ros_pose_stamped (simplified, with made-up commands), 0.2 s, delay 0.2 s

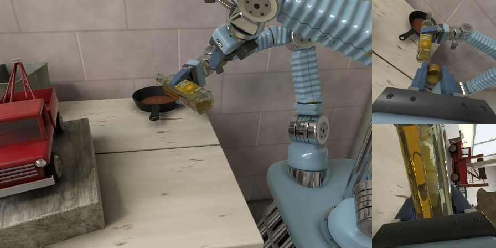R 560 -145 839, 60 72 -34, 26 23 94, 66. L 447 32 990, 17 -75 -64, -82 -47 33, 31. Camera 539 636 1132, -1 -88 -47, -100 1 -1
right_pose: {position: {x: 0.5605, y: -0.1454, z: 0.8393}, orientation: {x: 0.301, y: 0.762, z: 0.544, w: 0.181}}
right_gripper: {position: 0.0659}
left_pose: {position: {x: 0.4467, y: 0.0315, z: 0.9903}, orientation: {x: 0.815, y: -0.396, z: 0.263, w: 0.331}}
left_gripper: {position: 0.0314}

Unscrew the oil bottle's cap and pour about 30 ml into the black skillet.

right_pose: {position: {x: 0.5602, y: -0.1456, z: 0.8406}, orientation: {x: 0.302, y: 0.761, z: 0.546, w: 0.180}}
right_gripper: {position: 0.0559}
left_pose: {position: {x: 0.4466, y: 0.0317, z: 0.9904}, orientation: {x: 0.815, y: -0.396, z: 0.263, w: 0.331}}
left_gripper: {position: 0.0000}
